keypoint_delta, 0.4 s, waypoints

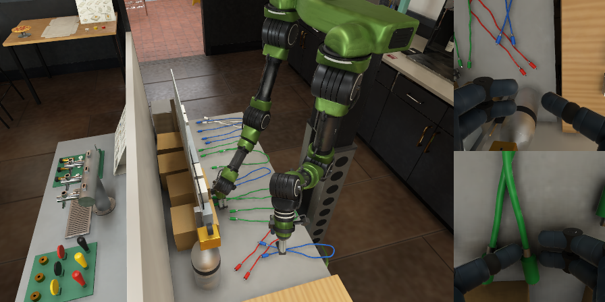R -57 1230 968, 0 100 0, 32 0 -95, 15, tips 0 -16 128, 12 17 130, -12 16 130. L 151 878 542, -4 98 17, 5 18 -98, 23, tips 0 20 129, 12 -19 131, -12 -19 130. Base. Camera 1229, -1 66 75, 100 2 0

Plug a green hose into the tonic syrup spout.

R500466501499500504502500495t500498502i500500501m500500500 L500500500499501495499499504t500500500i500500500m500500500
